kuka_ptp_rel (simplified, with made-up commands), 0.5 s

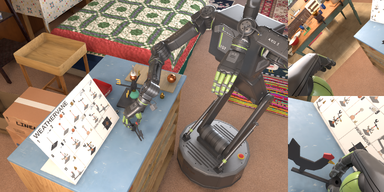R joints 58 16 -68 68 24 -70 76, 636 -89 40, 5 12 -99, 94 -35 0, 16, tips 14 30 124, 23 57 124, 5 64 126, -10 43 56, -22 42 51. L joints 125 49 -88 128 89 -102 94, 383 180 389, 0 0 -100, -95 -31 0, 96, tips 15 12 123, 21 -106 124, 4 -106 125, -13 -107 122, -28 -104 102. Torso joints 427. Base. Camera 1077 639 1059, -42 -59 -69, -81 58 -1

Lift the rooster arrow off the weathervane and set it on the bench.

R: PTP_REL {A1 -0.08, A2 -3.06, A3 0.10, A4 -2.04, A5 -2.61, A6 -3.77, A7 5.07}
R: GRIP(1.1)
R: SET_index({index_x 0.2, index_y 1.3, index_z 0.4})
R: SET_middle({middle_x 0.9, middle_y -0.9, middle_z -1.0})
